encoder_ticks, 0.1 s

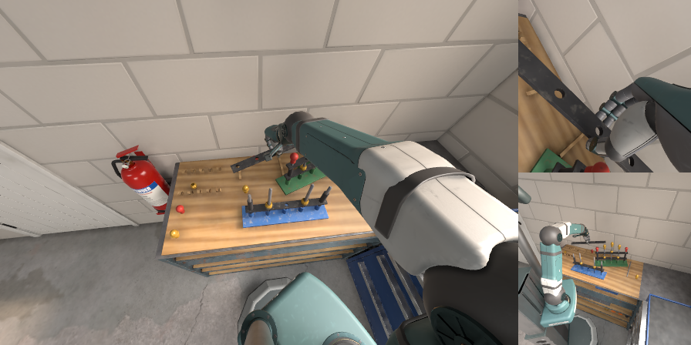R joints -67 16 100 23 -15, 289 545 300, 18 2 -98, 19 98 5, 25, tips 15 25 124, 23 64 125, 6 64 126. Torso joints 651. Base. Head 53 54. Camera -16 232 763, 35 47 -81, 80 -60 0
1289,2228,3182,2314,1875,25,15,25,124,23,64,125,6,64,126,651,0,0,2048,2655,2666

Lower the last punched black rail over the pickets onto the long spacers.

1304,2157,3261,2321,1931,9,16,47,118,22,53,121,6,53,121,651,0,0,2048,2655,2666
